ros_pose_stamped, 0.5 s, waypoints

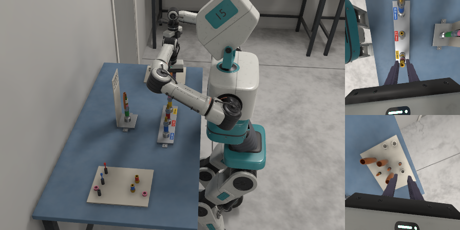R 411 -525 960, 0 0 -100, -45 -89 0, 36. L 348 -94 991, 0 0 -100, 98 22 0, 25. Base. Camera 78 1370 2008, 13 -77 -62, -98 -18 1
right_pose: {position: {x: 0.4106, y: -0.5245, z: 0.9604}, orientation: {x: -0.973, y: 0.233, z: 0.000, w: 0.000}}
right_gripper: {position: 0.0357}
left_pose: {position: {x: 0.3475, y: -0.0940, z: 0.9909}, orientation: {x: -0.624, y: -0.781, z: -0.001, w: 0.001}}
left_gripper: {position: 0.0250}
base: {forward: 0.0000, left: 0.0000, turn_left: 0.000}

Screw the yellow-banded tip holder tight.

right_pose: {position: {x: 0.4105, y: -0.5246, z: 0.9606}, orientation: {x: -0.973, y: 0.233, z: 0.000, w: 0.000}}
left_pose: {position: {x: 0.3474, y: -0.0943, z: 0.9911}, orientation: {x: -0.144, y: -0.990, z: 0.000, w: 0.002}}
base: {forward: 0.0002, left: 0.0000, turn_left: 0.000}
